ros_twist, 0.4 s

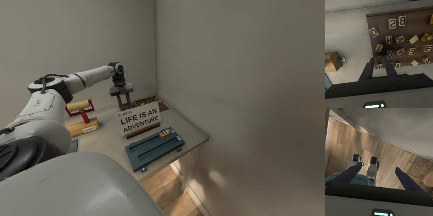R 273 -182 226, 0 0 -100, 0 -100 0, 128. L 373 640 53, -2 -11 -99, 98 -20 0, 36. Base. Head 45 34. Camera 132 63 456, 58 59 -56, 71 -70 0

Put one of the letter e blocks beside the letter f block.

right_twist: {linear: {x: 0.000, y: 0.000, z: 0.000}, angular: {x: 0.00, y: 0.00, z: 0.00}}
right_gripper: {position: 0.128}
left_twist: {linear: {x: 0.001, y: -0.001, z: -0.047}, angular: {x: 0.00, y: 0.00, z: 0.00}}
left_gripper: {position: 0.000}
cmd_vel: {linear: {x: 0.000, y: 0.000}, angular: {z: 0.000}}
head: {pan: 0.00, tilt: 0.00}
